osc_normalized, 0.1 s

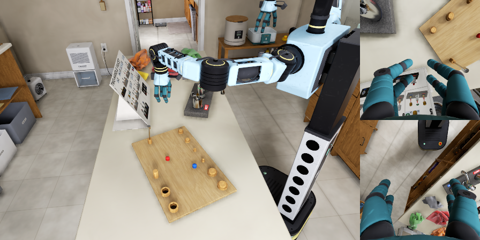R 363 -192 369, 0 0 -100, 0 100 0, 112, tips 19 -66 131, 19 66 131, -19 66 131, -19 -66 131. L 486 463 175, 1 -1 -100, -54 84 -1, 27, tips 18 22 131, 19 -22 131, -19 -22 131, -19 22 131. Base. Camera -259 1073 767, 58 -55 -61, -71 -70 -4

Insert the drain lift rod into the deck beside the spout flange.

[0.000, 0.000, 0.000, 0.000, 0.000, 0.000, -1.00, 0.000, 0.000, 0.000, 0.000, 0.000, 0.000, 0.000, 0.000, 0.000, 0.000, 0.000, 0.000, -0.030, 0.148, 0.010, 0.000, 0.000, 0.000, 0.52, 0.000, 0.000, 0.000, 0.000, 0.000, 0.000, 0.000, 0.000, 0.000, 0.000, 0.000, 0.000, 0.000, 0.000, 0.000]
